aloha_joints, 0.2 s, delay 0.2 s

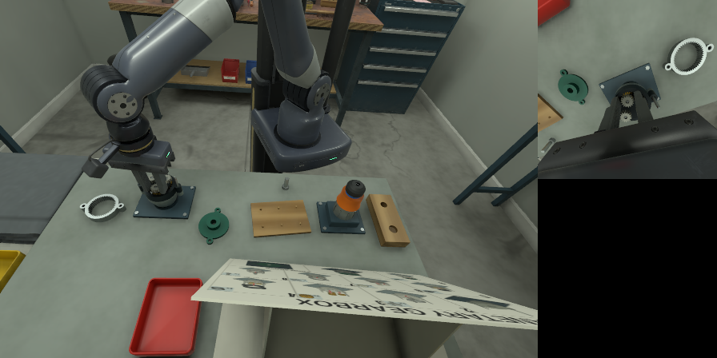R joints 69 38 78 0 65 -42, 236 -455 88, 0 0 -100, -46 -89 0, 27. Torso joints 482. Base. Camera 639 -370 522, -60 29 -75, 36 93 7
[1.202, 0.656, 1.363, 0.001, 1.127, -0.728, 0.24, 0.482, 0.000, 0.000, 0.000]

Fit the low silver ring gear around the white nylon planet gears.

[1.230, 0.662, 1.262, 0.002, 1.218, -0.683, 0.60, 0.482, 0.000, 0.000, 0.000]
